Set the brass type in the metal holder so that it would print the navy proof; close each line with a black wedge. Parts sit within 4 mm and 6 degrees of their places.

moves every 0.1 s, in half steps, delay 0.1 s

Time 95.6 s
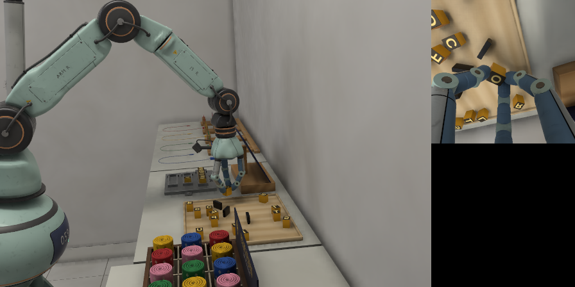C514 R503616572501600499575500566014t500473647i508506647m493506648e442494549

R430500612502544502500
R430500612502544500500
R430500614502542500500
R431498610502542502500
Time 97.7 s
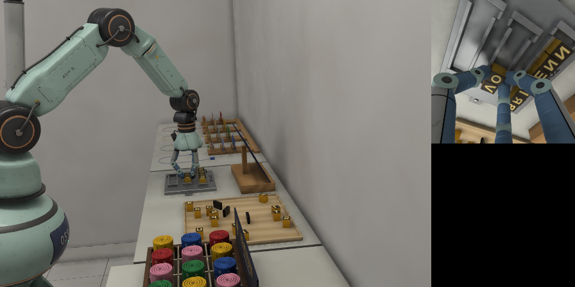C514 R474623618500600498600500510014t500473647i508506647m493506648e432499574

R501502494
Rt500501499i499497499m499497498
Ri498496498m498496497
Rt500503498i497495498m497496498
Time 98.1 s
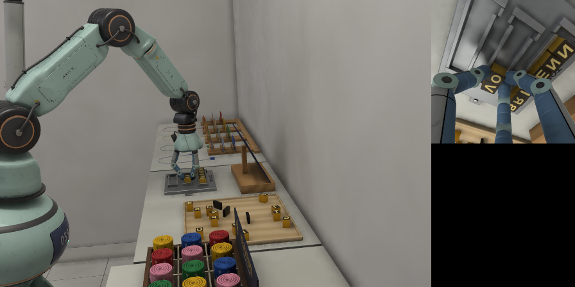C514 R474623617500600498600500510015t500471647i508505647m493505647e432498573

Rt500507497i496494497m498495497
Rt500493498i496493497m499494498
Rt500485498m501494499
Rt500482499i497493498m503494501
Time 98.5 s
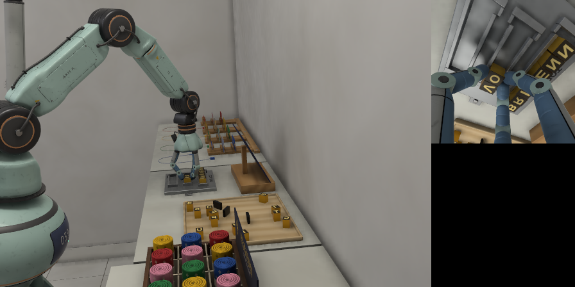C514 R475623617500600498600500510017t500467646i506503646m491503645e432499573

Rt500488500i498495498m507495499
Rt500500501i498497499m508497499
Rt500507501i498500499m507499499
Ri498502500m504501500
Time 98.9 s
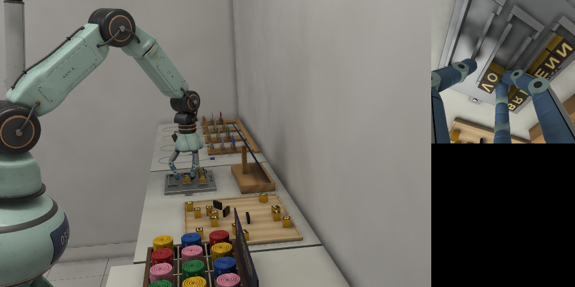C514 R475623617500600498600500510023t500455646i507502647m494502647e432498573

R496502499t500504501i497503499m500501499
Rt500502500i498501499m499501499
Rt500502500i499500499m498500499
hold
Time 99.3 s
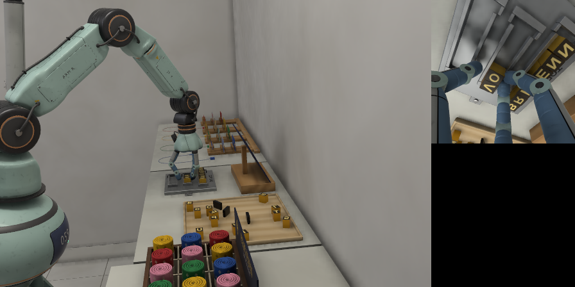C514 R474623617500600498600500510021t500462647i507505647m493505647e432498573

hold
R502500500
R506498501i499498500
R506488499
R507478493500496498500i499499500
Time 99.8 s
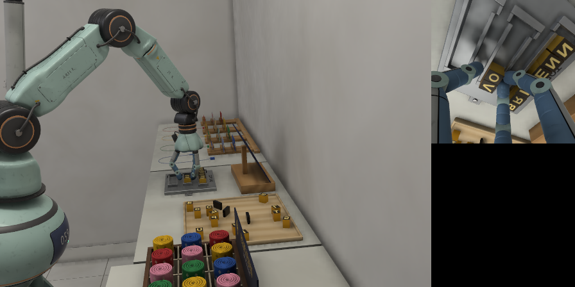C514 R475622617500600498600501510021t500462647i507504647m493504647e432498573

R513474470500484498500
R520478442500472500500
R531486410500456500500
R540496385500442500500
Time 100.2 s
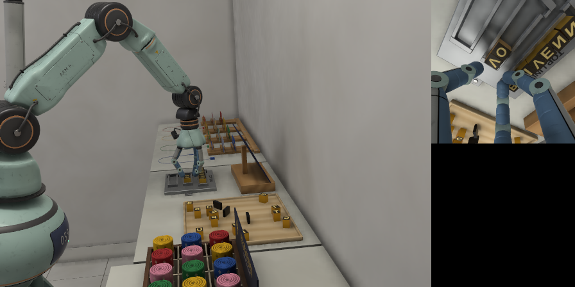C514 R480618605501600499595500530021t500462647i507504647m492504647e433493566

R544500373500436500500
R544500372498436500500
R543500375498436500500
R544500373498434500500
